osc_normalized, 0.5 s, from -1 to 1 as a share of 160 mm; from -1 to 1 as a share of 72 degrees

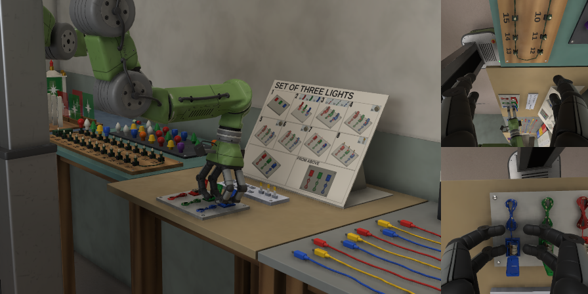R 314 -213 19, -20 2 -98, 9 100 0, 26, tips 18 -21 131, 18 21 131, -18 21 131, -18 -21 131. L 401 260 201, -6 -37 -93, 99 -14 -1, 126, tips 18 74 147, 18 -74 147, -18 -74 147, -18 74 147. Base. Camera -715 -1334 489, 66 72 -21, 73 -68 0

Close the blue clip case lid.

[-0.001, -0.018, 0.055, 0.000, 0.000, 0.000, 0.60, 0.000, 0.000, 0.000, 0.000, 0.000, 0.000, 0.000, 0.000, 0.000, 0.000, 0.000, 0.000, 0.000, 0.000, 0.000, 0.000, 0.000, 0.000, -1.00, 0.000, 0.000, 0.000, 0.000, 0.000, 0.000, 0.000, 0.000, 0.000, 0.000, 0.000, 0.000, 0.000, 0.000, 0.000]
